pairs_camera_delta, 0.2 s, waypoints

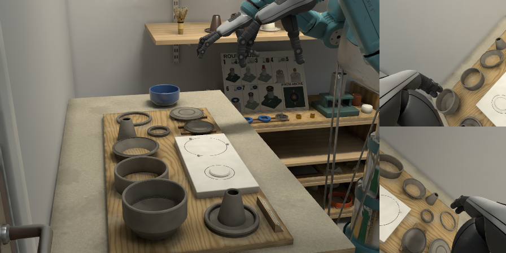R 113 -195 1276, -1 92 39, -100 3 -9, 96, tips 15 -36 106, 21 130 107, 4 130 108. L 162 -134 872, -1 92 39, 100 -3 9, 96, tips 15 12 123, 21 -106 124, 4 -106 125. Camera 555, 1 -92 -39

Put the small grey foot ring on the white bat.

R: position x=-15 y=+16 z=-40 rotation rx=+0.0 ry=-5.5 rz=-2.3 thumb thumb_x=+0 thumb_y=+0 thumb_z=+0 index index_x=+0 index_y=+0 index_z=+0 middle middle_x=+0 middle_y=+0 middle_z=+0 | L: position x=+26 y=+14 z=-32 rotation rx=+0.0 ry=-5.5 rz=-2.3
